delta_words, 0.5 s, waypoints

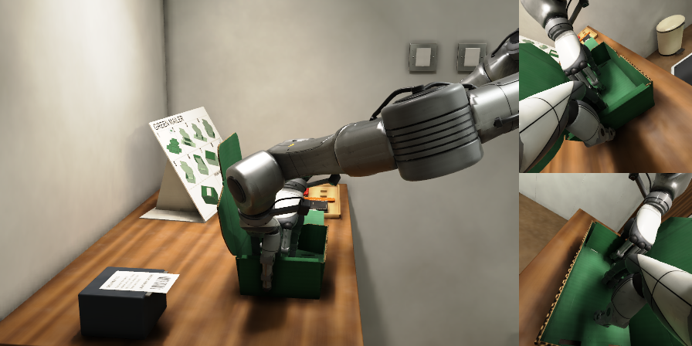R 57 445 1140, -1 100 -1, -40 -1 -92, 53, tips 13 16 134, 25 86 136, 7 86 135, -11 87 131. L 15 434 1005, -2 99 -10, -13 -11 -99, 19, tips 16 -32 134, 24 -68 133, 7 -68 133, -11 -67 130. Base. Camera 463, 0 22 98, 100 1 0

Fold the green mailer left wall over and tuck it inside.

R right 1 down 10 away 1 tipaway 0 close 15t501504501i499499500m500500500r500500500 L left 1 down 1 near 1 tipaway 1 open 25t499509499i500484502m500487502r500488501 B500500500
